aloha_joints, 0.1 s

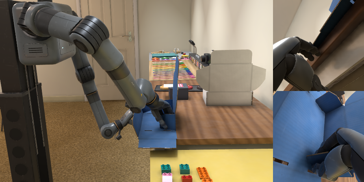R joints 69 51 -115 93 -21 -15 79, 550 -80 800, 37 -12 -92, 36 93 2, 0, tips 16 36 123, 24 50 123, 6 51 123, -13 53 119. L joints 7 15 -59 24 -98 -98 167, 441 269 711, 90 37 -23, -22 -9 -97, 86, tips 16 5 124, 28 -98 125, 6 -98 125, -17 -98 121. Torso joints 708. Base. Camera 512 -1220 1247, -7 97 -25, 100 6 -4
[0.130, 0.259, -1.031, 0.411, -1.709, -1.710, 2.911, 0.90, 0.016, 0.005, 0.124, 0.028, -0.098, 0.125, 0.006, -0.098, 0.125, -0.017, -0.098, 0.121, 1.207, 0.898, -2.008, 1.619, -0.361, -0.254, 1.373, 0.00, 0.016, 0.036, 0.123, 0.024, 0.050, 0.123, 0.006, 0.051, 0.123, -0.013, 0.053, 0.119, 0.708, 0.000, 0.000, 0.000]

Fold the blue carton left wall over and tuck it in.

[0.073, 0.400, -1.038, 0.706, -1.707, -1.669, 2.764, 0.89, 0.016, 0.005, 0.124, 0.029, -0.097, 0.125, 0.006, -0.098, 0.125, -0.018, -0.098, 0.121, 1.171, 0.873, -1.997, 1.564, -0.370, -0.223, 1.371, 0.00, 0.019, 0.051, 0.119, 0.024, 0.045, 0.121, 0.006, 0.049, 0.122, -0.013, 0.054, 0.120, 0.707, 0.000, 0.000, 0.000]
